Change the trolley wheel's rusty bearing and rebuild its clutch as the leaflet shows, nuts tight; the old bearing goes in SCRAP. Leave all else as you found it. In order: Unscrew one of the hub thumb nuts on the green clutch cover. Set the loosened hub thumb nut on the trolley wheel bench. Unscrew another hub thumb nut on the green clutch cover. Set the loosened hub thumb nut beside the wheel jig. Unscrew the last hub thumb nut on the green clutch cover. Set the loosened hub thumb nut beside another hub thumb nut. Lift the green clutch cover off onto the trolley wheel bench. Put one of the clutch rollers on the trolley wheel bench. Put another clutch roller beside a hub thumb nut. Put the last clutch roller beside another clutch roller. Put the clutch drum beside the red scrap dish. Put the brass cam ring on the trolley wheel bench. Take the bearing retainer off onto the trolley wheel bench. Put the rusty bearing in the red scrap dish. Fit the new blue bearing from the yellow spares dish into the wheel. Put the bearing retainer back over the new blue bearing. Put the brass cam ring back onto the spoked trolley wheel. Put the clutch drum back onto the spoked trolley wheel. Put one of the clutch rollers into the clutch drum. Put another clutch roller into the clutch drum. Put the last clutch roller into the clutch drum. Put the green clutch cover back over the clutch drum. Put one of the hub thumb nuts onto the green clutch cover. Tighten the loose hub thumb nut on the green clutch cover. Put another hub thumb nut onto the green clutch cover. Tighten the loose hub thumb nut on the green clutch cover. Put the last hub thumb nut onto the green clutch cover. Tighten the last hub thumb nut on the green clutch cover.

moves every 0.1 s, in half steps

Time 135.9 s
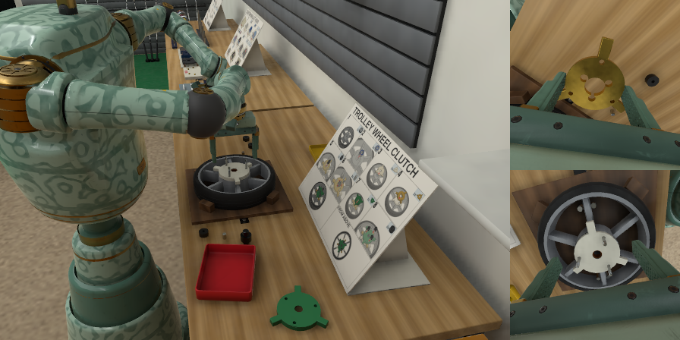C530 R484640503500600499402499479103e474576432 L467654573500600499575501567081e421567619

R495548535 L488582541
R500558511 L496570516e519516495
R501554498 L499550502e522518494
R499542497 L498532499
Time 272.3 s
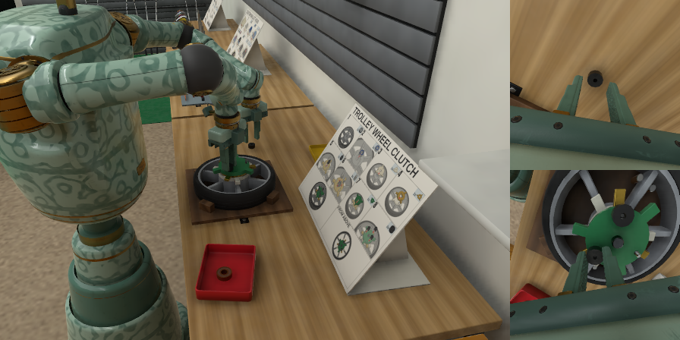C530 R481645499500600500564500577022e473556435 L495664577500600500582500557036e439580611

R500498500500608500500
R500498500500610500500
R500498500499610502500
R500498500499610502500
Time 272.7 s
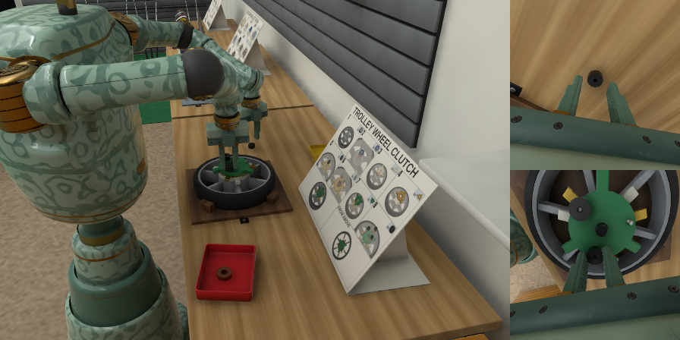C530 R481645499500600500600500506022e474558434 L495664577500600500582500557036e439580611

R500498500499610502500
R500498500499610502500
R500498500499612502500
R500498500499610502500
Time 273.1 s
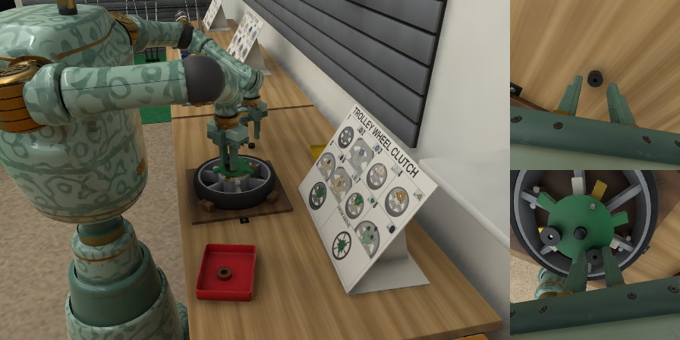C530 R481645499500600500572500431022e474560433 L495664577500600500582500557036e439580611

R500498500500610500500
R500498500500610500500
R500498500499612502500
R500500500499612502500
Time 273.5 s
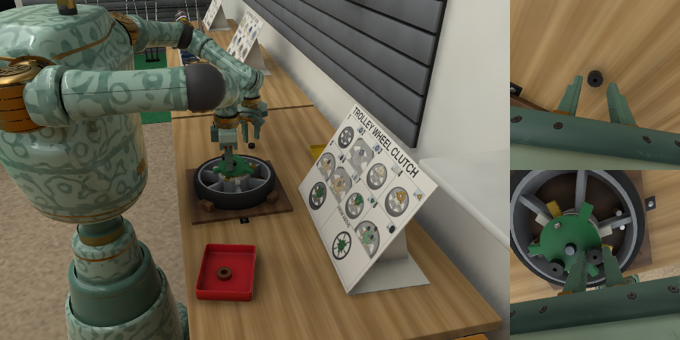C530 R481645499500600500498500400022e474563432 L495664577500600500582500557036e439580611

R500500500499610502500
R500500500499610502500
R500500500497612501500
R501500498497612501500
